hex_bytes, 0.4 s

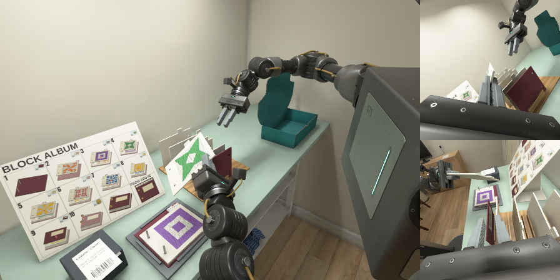R 31 376 785, -50 54 -67, -79 3 61, 22. L -27 369 537, -19 -15 97, 60 77 23, 3. Base. Camera 620, -2 50 87, 100 5 0

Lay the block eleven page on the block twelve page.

67C8188C868F5DE8CFCD669A97978F83C5C2AB0FF6800800800
